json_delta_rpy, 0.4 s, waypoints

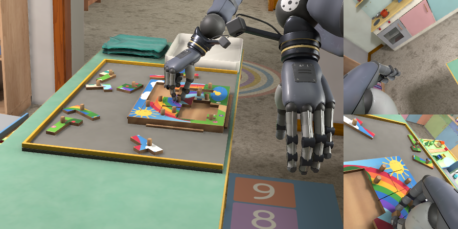R 374 -312 51, 2 7 -100, 96 26 4, 1, tips 15 34 124, 16 58 126, 7 44 71, -10 41 63, -21 39 57. L 359 430 231, 0 0 -100, -17 -99 0, 96, tips 15 12 123, 21 -106 124, 4 -106 125, -13 -107 122, -28 -104 102. Base. Camera 707 1185 595, -19 -91 -37, -98 19 5

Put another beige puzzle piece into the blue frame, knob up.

{"right": {"position": {"x": 1.6, "y": -2.2, "z": -4.0}, "rotation": {"roll": 0.0, "pitch": -0.1, "yaw": 0.0}, "grip": 0.00, "thumb": {"thumb_x": 0.0, "thumb_y": 1.0, "thumb_z": 0.0}, "index": {"index_x": 0.0, "index_y": -2.0, "index_z": 0.0}, "middle": {"middle_x": -0.1, "middle_y": -0.1, "middle_z": 0.4}, "ring": {"ring_x": -0.1, "ring_y": -0.5, "ring_z": 0.4}, "little": {"little_x": 0.0, "little_y": -0.1, "little_z": 0.3}}}
